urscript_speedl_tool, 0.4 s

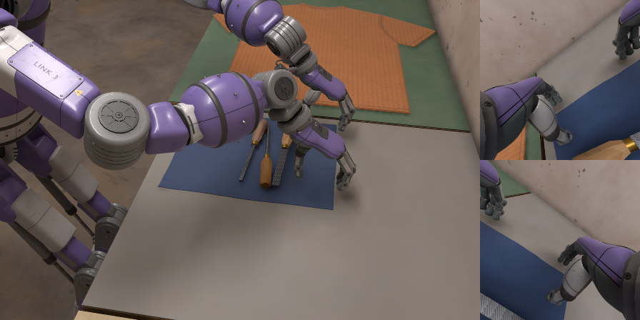R 166 641 758, 0 100 0, 98 0 -18, 65, tips 15 7 124, 21 87 126, 4 87 125, -12 87 122. L 199 641 946, 0 100 0, -98 0 18, 65, tips 15 -7 124, 21 -87 125, 4 -87 125, -12 -87 122. Base. Camera 1508, 0 62 78, 100 -1 0

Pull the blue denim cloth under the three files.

speedl(in_tool([-0.007, 0.049, 0.001, 0.00, 0.00, 0.00]), a=5) # right
rq_move(81) # right
set_thumb([0.000, 0.000, 0.000]) # right
set_index([0.000, 0.000, 0.000]) # right
set_middle([0.000, 0.000, 0.000]) # right
set_ring([0.000, 0.000, 0.000]) # right
speedl(in_tool([0.010, -0.052, -0.001, 0.00, 0.00, 0.00]), a=5) # left
rq_move(82) # left
set_thumb([0.000, 0.000, 0.000]) # left
set_index([0.000, 0.000, 0.000]) # left
set_middle([0.000, 0.000, 0.000]) # left
set_ring([0.000, 0.000, 0.000]) # left
set_base([-0.056, 0.012, -0.001])
